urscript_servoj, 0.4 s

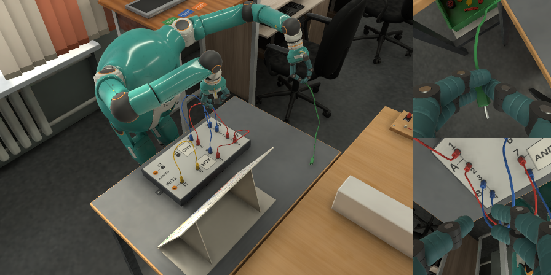R joints 121 61 -70 93 -55 93 19, 452 -80 264, -16 27 -95, -70 -70 -9, 17, tips 0 -18 145, 12 17 147, -12 16 146. L joints 97 77 -61 85 -92 76 -100, 635 329 175, 41 -9 -91, -62 -75 -21, 0, tips 0 9 145, 12 0 143, -12 -12 147. Torso joints 434. Base. Camera 1043 -911 1109, -43 56 -71, 82 57 -5
servoj([2.1069, 1.0564, -1.2192, 1.6146, -0.9547, 1.6284, 0.3262]) # right
rq_move(220) # right
set_thumb([0.000, -0.018, 0.145]) # right
set_index([0.012, 0.017, 0.147]) # right
set_middle([-0.012, 0.016, 0.146]) # right
servoj([1.6899, 1.3440, -1.0728, 1.4867, -1.5972, 1.3282, -1.7444]) # left
rq_move(255) # left
set_thumb([0.000, 0.009, 0.145]) # left
set_index([0.012, 0.000, 0.143]) # left
set_middle([-0.012, -0.012, 0.147]) # left
set_torso([0.434])
set_base([0.000, 0.000, 0.0000])

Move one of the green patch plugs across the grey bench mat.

set_middle([-0.012, 0.017, 0.147]) # right
servoj([1.7040, 1.3326, -1.0887, 1.7680, -1.6250, 1.4231, -1.4274]) # left
set_thumb([0.000, -0.005, 0.139]) # left
set_index([0.012, 0.005, 0.141]) # left
set_middle([-0.012, 0.009, 0.137]) # left
set_base([0.000, 0.000, 0.0005])
